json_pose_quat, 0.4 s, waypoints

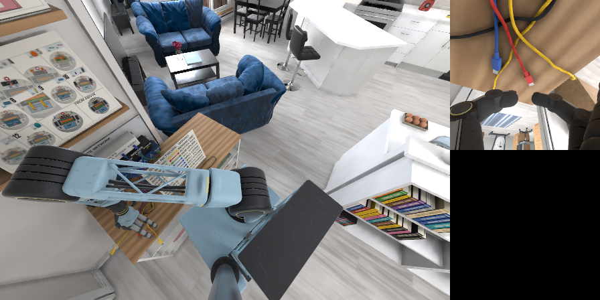R 415 514 887, -32 26 -91, -74 -67 6, 21, tips 0 -24 158, 30 124 157, 0 21 160, -30 124 158. Base. Camera -7 159 1898, 41 -35 -84, -65 -76 0
{"arm": {"position": [0.415, 0.514, 0.887], "rotation": [0.057, -0.892, 0.399, 0.202], "gripper": 0.021, "thumb": [0.000, -0.024, 0.158], "index": [0.030, 0.124, 0.157], "middle": [0.000, 0.021, 0.160], "ring": [-0.030, 0.124, 0.158]}, "base": [0.000, 0.000, 0.000]}

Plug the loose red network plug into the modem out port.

{"arm": {"position": [0.406, 0.512, 0.827], "rotation": [0.033, -0.924, 0.318, 0.210], "thumb": [0.000, -0.023, 0.158], "middle": [0.000, 0.020, 0.160], "ring": [-0.030, 0.125, 0.157]}}
